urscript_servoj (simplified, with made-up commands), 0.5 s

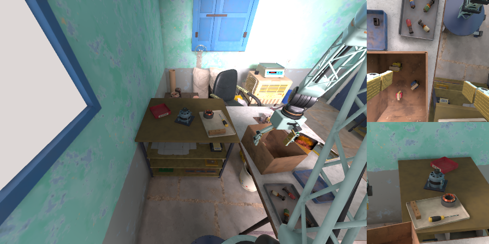R joints 31 35 119 0 26 -31, 594 -333 195, 0 0 -100, 0 100 0, 176. Torso joints 199. Base. Camera 64 210 837, 75 1 -66, 1 -100 0
servoj([0.5340, 0.6072, 2.0770, 0.0074, 0.4599, -0.5408])
rq_move(0)
set_torso([0.199])
set_base([0.000, 0.000, 0.0000])

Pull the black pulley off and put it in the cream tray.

servoj([0.5328, 0.6065, 2.0787, 0.0003, 0.4564, -0.5331])
set_base([0.000, 0.124, -0.0013])
